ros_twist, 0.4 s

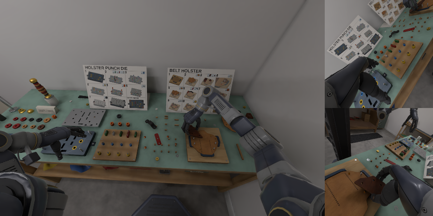R 494 -147 53, -24 -12 -96, -39 92 -2, 46, tips 15 15 124, 24 75 125, 7 76 125, -9 41 57, -21 41 52. L 326 417 152, 0 0 -100, -91 41 0, 96, tips 15 12 123, 21 -106 124, 4 -106 125, -13 -107 122, -28 -104 102. Base. Head 3 48. Camera 112 5 666, 67 3 -74, 5 -100 0

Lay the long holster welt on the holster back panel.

right_twist: {linear: {x: 0.001, y: -0.001, z: 0.063}, angular: {x: 0.00, y: 0.00, z: 0.00}}
right_gripper: {position: 0.031}
right_thumb: {thumb_x: 0.000, thumb_y: 0.000, thumb_z: 0.000}
right_index: {index_x: 0.001, index_y: 0.003, index_z: 0.000}
right_middle: {middle_x: 0.000, middle_y: 0.000, middle_z: 0.000}
right_ring: {ring_x: -0.001, ring_y: 0.003, ring_z: -0.001}
right_little: {little_x: -0.001, little_y: 0.002, little_z: -0.004}
left_twist: {linear: {x: 0.000, y: 0.000, z: 0.000}, angular: {x: 0.00, y: 0.00, z: 0.00}}
left_gripper: {position: 0.096}
left_thumb: {thumb_x: 0.000, thumb_y: 0.000, thumb_z: 0.000}
left_index: {index_x: 0.000, index_y: 0.000, index_z: 0.000}
left_middle: {middle_x: 0.000, middle_y: 0.000, middle_z: 0.000}
left_ring: {ring_x: 0.000, ring_y: 0.000, ring_z: 0.000}
left_little: {little_x: 0.000, little_y: 0.000, little_z: 0.000}
cmd_vel: {linear: {x: 0.000, y: 0.000}, angular: {z: 0.000}}
head: {pan: 0.00, tilt: 0.00}
